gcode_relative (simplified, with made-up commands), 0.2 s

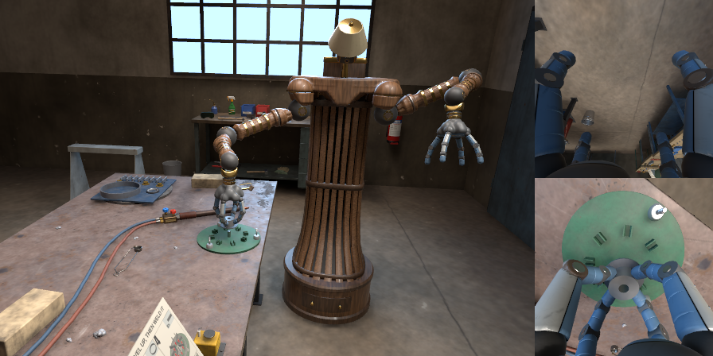R 700 -492 850, 0 -1 -100, 98 -20 0, 42, tips 0 -31 177, 30 0 177, 0 31 178, -31 0 178. L 549 480 1163, 32 4 -95, -75 62 -23, 195, tips 0 110 179, 110 0 179, 0 -110 179, -110 0 179. Base. Camera 2235 -77 1571, -94 -15 -31, -16 99 3

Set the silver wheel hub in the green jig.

T1 G91 G1 X-0.2 Y-0.3 Z-7.9 A0.1 B-0.3 C-0.2 S27.1
T1 M100 (index) 1.0 0.1 1.0
T2 G91 G1 X0.1 Y-0.4 Z0.1
